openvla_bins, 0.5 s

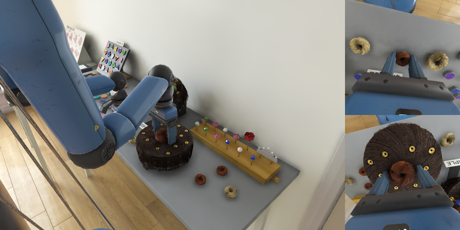R -29 71 840, 3 84 54, -64 -40 66, 75. L -214 53 1042, 2 84 54, -64 -41 65, 36. Camera 620, -2 -84 -54

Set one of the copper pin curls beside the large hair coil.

129 118 121 128 128 128 203 129 117 120 128 128 128 83
